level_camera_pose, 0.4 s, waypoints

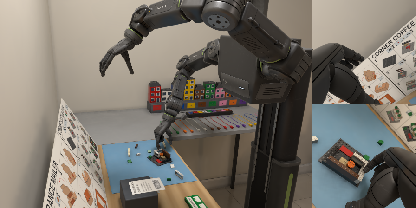R 48 563 1193, 15 99 -5, -83 10 -54, 39, tips 13 3 104, 13 74 105, 5 37 62, -8 34 55, -18 32 50. L -129 164 920, 0 100 0, 96 0 27, 81, tips 13 10 103, 18 -89 104, 3 -90 105, -11 -90 102, -24 -88 86. Base. Camera 1412, 0 29 96, 100 -1 0
R512641548515599495417510446039t500500500i500500500m500500500r500500500l500500500 L468541480500600500596500527081t500500500i500500500m500500500r500500500l500500500 B500500500

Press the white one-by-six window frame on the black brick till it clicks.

R512639548517599497417512446040i500501500l500500499
